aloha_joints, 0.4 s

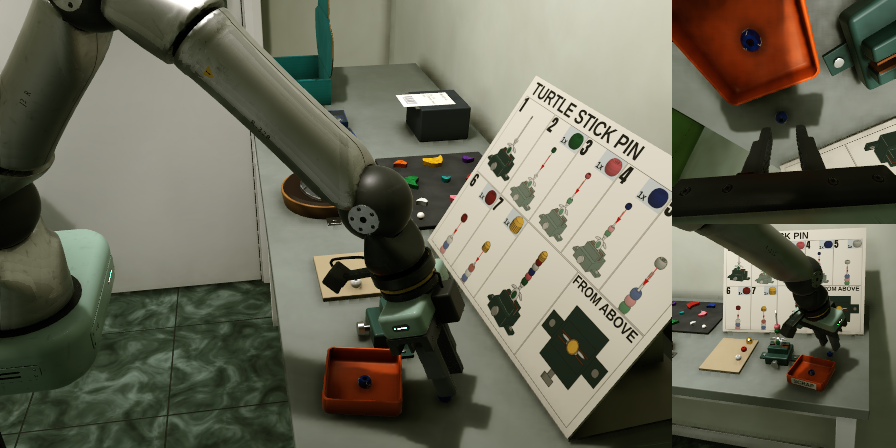R joints 29 32 -1 97 2 26 -1, 587 -311 918, 36 -21 -91, 50 87 0, 28. Torso joints 466. Camera 375 -838 1436, 14 85 -50, 99 -16 0
[0.499, 0.560, -0.024, 1.694, 0.029, 0.460, -0.016, 0.25, 0.466]

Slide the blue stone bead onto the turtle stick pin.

[0.505, 0.575, -0.021, 1.700, 0.031, 0.438, -0.021, 0.25, 0.466]
